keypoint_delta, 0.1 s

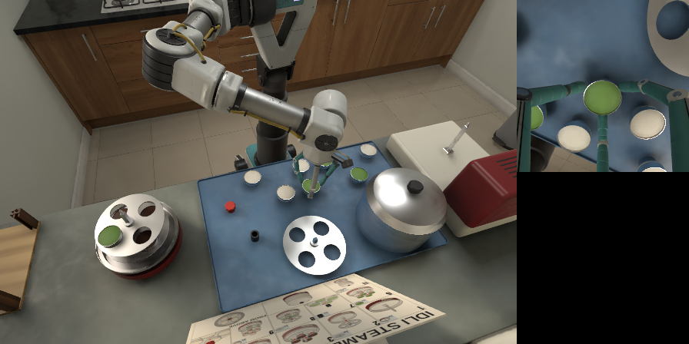R 154 699 491, 0 100 0, -95 0 -32, 52, tips 0 -33 199, 27 16 200, -28 16 199. Base. Camera 734, -1 79 62, 100 1 0

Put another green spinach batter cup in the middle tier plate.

R500500500485500495515500505t500499500i500499500m503498500 B500500500
